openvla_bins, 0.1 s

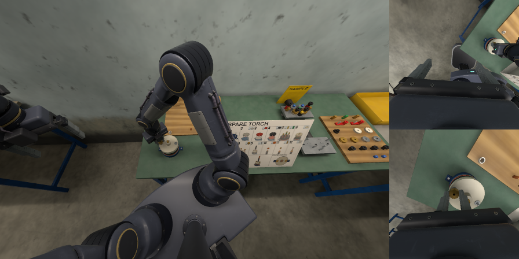R -192 65 718, 0 51 86, 79 -53 32, 24. L -408 42 390, 0 52 86, 85 -45 27, 110. Base. Head -32 59. Camera 765, 0 -52 -86

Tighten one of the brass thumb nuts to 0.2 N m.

128 128 128 128 130 131 29 128 128 128 128 128 128 255 128 128 128 128 128
